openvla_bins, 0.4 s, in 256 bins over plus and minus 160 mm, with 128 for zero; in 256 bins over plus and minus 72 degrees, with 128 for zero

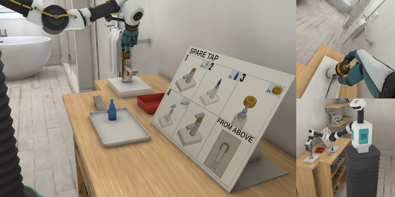R -100 -210 1356, 0 94 34, -22 -34 92, 53, tips 16 12 124, 24 81 125, 7 81 125, -10 40 66, -21 39 59. Base. Camera 1286, 0 -94 -34

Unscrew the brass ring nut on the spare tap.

127 128 128 127 185 149 142 128 128 128 128 128 128 128 128 128 128 128 128 128 128 128 128 128 128
